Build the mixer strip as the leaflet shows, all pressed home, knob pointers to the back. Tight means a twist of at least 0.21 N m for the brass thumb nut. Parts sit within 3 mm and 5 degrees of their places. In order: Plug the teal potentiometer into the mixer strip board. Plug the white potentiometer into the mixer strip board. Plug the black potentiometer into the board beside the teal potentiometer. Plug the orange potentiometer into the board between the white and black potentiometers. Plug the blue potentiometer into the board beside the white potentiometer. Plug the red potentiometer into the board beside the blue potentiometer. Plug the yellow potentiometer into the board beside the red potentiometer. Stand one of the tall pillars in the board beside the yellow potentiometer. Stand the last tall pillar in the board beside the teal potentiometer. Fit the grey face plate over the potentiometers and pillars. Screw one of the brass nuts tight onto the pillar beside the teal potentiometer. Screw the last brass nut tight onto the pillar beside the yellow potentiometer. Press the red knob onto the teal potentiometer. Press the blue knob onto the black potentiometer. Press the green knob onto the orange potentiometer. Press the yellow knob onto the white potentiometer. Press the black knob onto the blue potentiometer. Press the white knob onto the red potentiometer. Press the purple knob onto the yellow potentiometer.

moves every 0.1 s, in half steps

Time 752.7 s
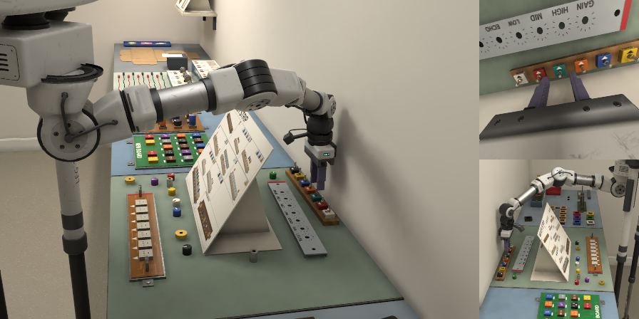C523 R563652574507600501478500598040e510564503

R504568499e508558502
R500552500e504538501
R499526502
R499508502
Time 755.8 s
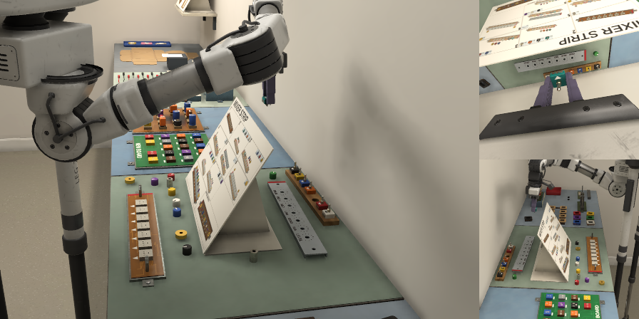C523 R520590568508600501478501598026e510544477

R372504483
R371504485
R371504485
R372504483e504510516
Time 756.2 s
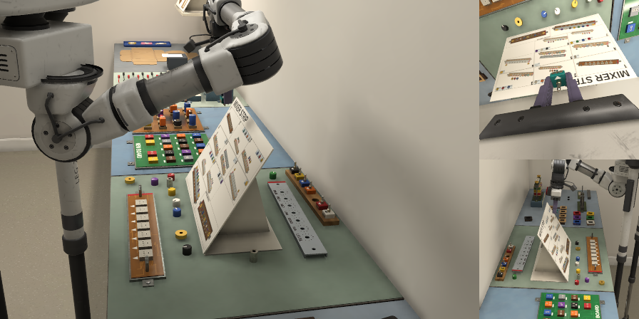C523 R493590564508600501478501598026e509542475

R372502483501500502500e505516526
R371504485e495496534
R369504485e493498548
R369510485e493508562
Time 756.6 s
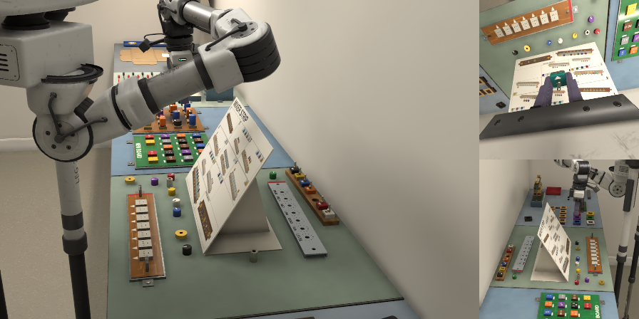C523 R466590560508600502478500598026e509543482

R378522485e488502565
R398552486e488504559
R420584488499498502500e501548565
R450610492e510572555
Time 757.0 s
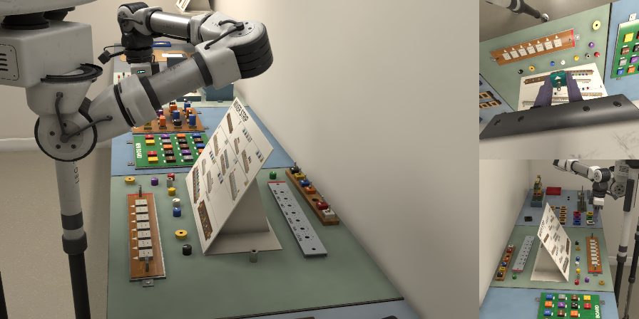C523 R444600557508600502478500598026e507547496

R476622496e509564536
R490624497e511556520
R494624498
R498624499
